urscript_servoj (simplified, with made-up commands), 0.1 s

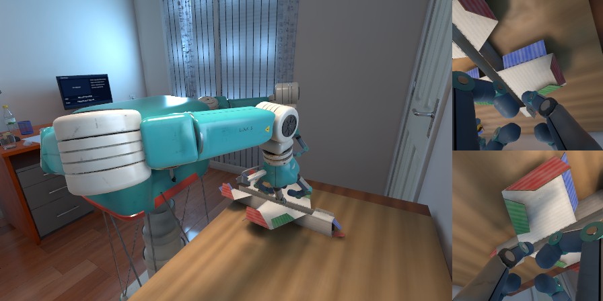R joints 102 44 -80 93 107 -69 -26, 485 -37 914, 4 30 -95, -10 95 30, 5, tips 0 1 123, 20 0 91, 0 19 91, -19 0 91. L joints 77 61 -48 118 95 -85 -6, 437 153 932, 15 -32 -94, -15 93 -34, 6, tips 0 0 124, 20 0 91, 0 -20 91, -19 0 91. Torso joints 317. Base. Camera 615 -522 1220, -48 81 -34, 87 50 -3
right: servoj([1.7864, 0.7623, -1.3961, 1.6313, 1.8729, -1.2084, -0.4530])
right: rq_move(244)
right: set_thumb([0.000, 0.001, 0.123])
right: set_index([0.020, 0.000, 0.091])
right: set_middle([0.000, 0.019, 0.091])
right: set_ring([-0.019, 0.000, 0.091])
left: servoj([1.3483, 1.0646, -0.8438, 2.0561, 1.6519, -1.4783, -0.1103])
left: rq_move(242)
left: set_thumb([0.000, 0.000, 0.124])
left: set_index([0.020, 0.000, 0.091])
left: set_middle([0.000, -0.020, 0.091])
left: set_ring([-0.019, 0.000, 0.091])
set_torso([0.317])
set_base([0.000, 0.000, 0.0000])

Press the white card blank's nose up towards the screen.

right: servoj([1.7056, 0.6827, -1.3614, 1.4357, 1.8602, -1.1691, -0.6631])
right: set_thumb([0.000, 0.000, 0.123])
right: set_index([0.019, 0.000, 0.092])
left: servoj([1.3866, 0.9479, -0.9190, 1.9915, 1.4914, -1.4554, 0.0602])
left: set_middle([0.000, -0.020, 0.092])
